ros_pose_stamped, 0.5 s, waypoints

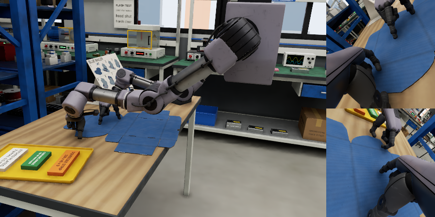R 617 -133 13, 1 1 -100, 56 83 1, 73, tips 16 -13 123, 26 105 124, 5 44 74, -11 40 67, -27 38 59. L 666 59 1, 6 -8 -99, -51 85 -10, 30, tips 15 -15 108, 24 -76 109, 5 -44 74, -11 -40 66, -27 -38 59. Base. Camera 53 1065 498, 22 -93 -30, -97 -24 4
right_pose: {position: {x: 0.6175, y: -0.1332, z: 0.0128}, orientation: {x: 0.295, y: 0.956, z: 0.005, w: 0.001}}
right_gripper: {position: 0.0726}
right_thumb: {thumb_x: 0.0156, thumb_y: -0.0135, thumb_z: 0.1226}
right_index: {index_x: 0.0258, index_y: 0.1046, index_z: 0.1242}
right_middle: {middle_x: 0.0050, middle_y: 0.0436, middle_z: 0.0742}
right_ring: {ring_x: -0.0113, ring_y: 0.0399, ring_z: 0.0666}
right_little: {little_x: -0.0271, little_y: 0.0380, little_z: 0.0594}
left_pose: {position: {x: 0.6662, y: 0.0587, z: 0.0005}, orientation: {x: -0.266, y: 0.963, z: -0.048, w: 0.015}}
left_gripper: {position: 0.0296}
left_thumb: {thumb_x: 0.0152, thumb_y: -0.0154, thumb_z: 0.1083}
left_index: {index_x: 0.0236, index_y: -0.0761, index_z: 0.1092}
left_middle: {middle_x: 0.0050, middle_y: -0.0438, middle_z: 0.0743}
left_ring: {ring_x: -0.0113, ring_y: -0.0399, ring_z: 0.0661}
left_little: {little_x: -0.0270, little_y: -0.0376, little_z: 0.0594}
base: {forward: 0.0000, left: 0.0000, turn_left: 0.000}

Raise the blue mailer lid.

right_pose: {position: {x: 0.6149, y: -0.1340, z: 0.0042}, orientation: {x: 0.296, y: 0.955, z: 0.002, w: 0.002}}
right_gripper: {position: 0.0577}
right_thumb: {thumb_x: 0.0146, thumb_y: -0.0105, thumb_z: 0.1236}
right_index: {index_x: 0.0258, index_y: 0.0977, index_z: 0.1257}
right_middle: {middle_x: 0.0050, middle_y: 0.0437, middle_z: 0.0748}
right_ring: {ring_x: -0.0116, ring_y: 0.0396, ring_z: 0.0672}
right_little: {little_x: -0.0270, little_y: 0.0380, little_z: 0.0594}
left_pose: {position: {x: 0.6665, y: 0.0499, z: 0.0118}, orientation: {x: -0.265, y: 0.962, z: -0.063, w: 0.023}}
left_gripper: {position: 0.0165}
left_thumb: {thumb_x: 0.0156, thumb_y: -0.0180, thumb_z: 0.1082}
left_index: {index_x: 0.0235, index_y: -0.0763, index_z: 0.1092}
left_middle: {middle_x: 0.0050, middle_y: -0.0438, middle_z: 0.0744}
left_ring: {ring_x: -0.0113, ring_y: -0.0399, ring_z: 0.0662}
left_little: {little_x: -0.0271, little_y: -0.0376, little_z: 0.0595}
base: {forward: 0.0001, left: -0.0001, turn_left: 0.000}
